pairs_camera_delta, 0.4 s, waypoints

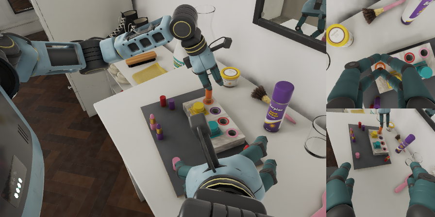R 93 89 361, 24 -4 97, 91 -34 -24, 112, tips 19 -66 131, 19 66 131, -19 66 131, -19 -66 131. L 159 -79 726, 48 63 61, 0 69 -72, 0, tips 19 7 131, 19 -7 131, -19 -7 130, -19 6 130. Camera 572, -10 -72 -69

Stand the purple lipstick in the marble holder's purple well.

R: position x=-1 y=+0 z=-1 rotation rx=+0.0 ry=+0.1 rz=-0.1 | L: position x=-25 y=+4 z=-21 rotation rx=+0.4 ry=+2.0 rz=+0.9 grip=+29 thumb thumb_x=+0 thumb_y=+16 thumb_z=+0 index index_x=+0 index_y=-16 index_z=+0 middle middle_x=+0 middle_y=-14 middle_z=+1 ring ring_x=+0 ring_y=+15 ring_z=+1
